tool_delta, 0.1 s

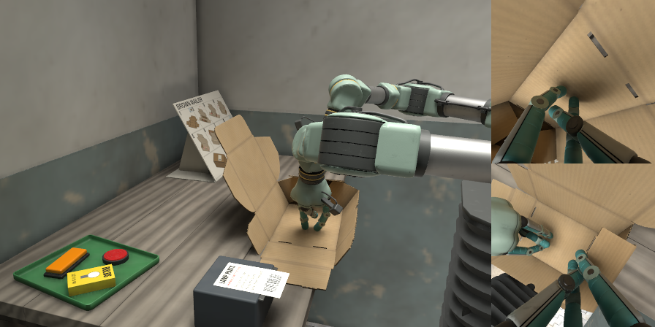R 184 346 1034, -34 92 -18, 28 28 92, 19, tips 0 25 137, 10 8 155, -13 7 155. L 163 444 930, 6 96 29, -50 28 -82, 29, tips 0 -33 130, 14 -13 153, -13 -6 155. Base. Camera 1286, 0 29 96, 100 0 0

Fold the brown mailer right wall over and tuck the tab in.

R506527486523500507497t500490507i504505501m494508501 L502506514498500500507t500500500i513506504m499499500 B500500500
